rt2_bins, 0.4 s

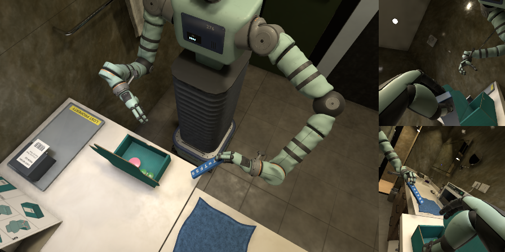R 442 -60 1021, -1 51 -86, 59 70 41, 60, tips 13 3 105, 18 76 106, 3 76 105. L 435 276 979, 27 -80 -53, -16 51 -85, 10, tips 12 -27 104, 16 -49 105, 4 -49 105. Base. Camera 737 351 1757, -41 -27 -87, -52 85 -2

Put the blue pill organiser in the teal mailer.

0 126 128 129 128 127 128 64 128 128 128 128 128 128 128 128 128 126 128 129 128 127 128 255 128 128 128 128 128 128 128 128 128 137 129 128
